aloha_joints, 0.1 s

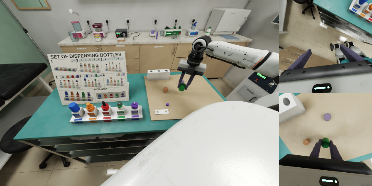R joints 106 97 -105 103 -92 91 -111, 336 -541 74, 0 -1 -100, -89 -46 0, 34. L joints 123 71 -91 121 115 -109 54, 330 310 250, 0 0 -100, 0 -100 0, 128. Torso joints 371. Base. Head -36 46. Camera 135 -47 481, 56 -41 -72, -59 -81 0
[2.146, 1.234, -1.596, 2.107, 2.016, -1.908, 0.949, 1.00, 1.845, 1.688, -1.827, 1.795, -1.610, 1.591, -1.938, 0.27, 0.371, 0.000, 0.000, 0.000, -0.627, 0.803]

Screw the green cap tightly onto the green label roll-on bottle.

[2.146, 1.235, -1.595, 2.108, 2.016, -1.908, 0.949, 1.00, 1.836, 1.637, -1.794, 1.885, -1.577, 1.616, -1.957, 0.22, 0.371, 0.000, 0.000, 0.000, -0.627, 0.803]
